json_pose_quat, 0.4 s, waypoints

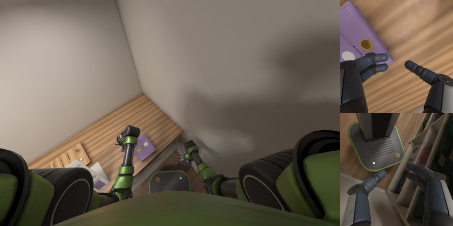R 242 -119 723, -32 47 -82, 27 88 40, 44, tips 0 -31 145, 12 30 147, -12 30 146. L 367 307 914, -7 11 -99, 0 99 11, 32, tips 0 25 130, 12 -24 131, -12 -24 131. Base. Camera 101 -4 1777, 53 -3 -85, -6 -100 0
{"right": {"position": [0.242, -0.119, 0.723], "rotation": [0.192, -0.093, -0.949, -0.231], "gripper": 0.044, "thumb": [0.000, -0.031, 0.145], "index": [0.012, 0.030, 0.147], "middle": [-0.012, 0.030, 0.146]}, "left": {"position": [0.367, 0.307, 0.914], "rotation": [0.037, 0.004, -0.998, -0.057], "gripper": 0.032, "thumb": [0.000, 0.025, 0.130], "index": [0.012, -0.024, 0.131], "middle": [-0.012, -0.024, 0.131]}, "base": [0.000, 0.000, 0.000]}

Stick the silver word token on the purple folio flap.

{"right": {"index": [0.012, 0.030, 0.146]}, "left": {"position": [0.377, 0.472, 0.919], "rotation": [0.112, 0.097, -0.985, -0.083]}}
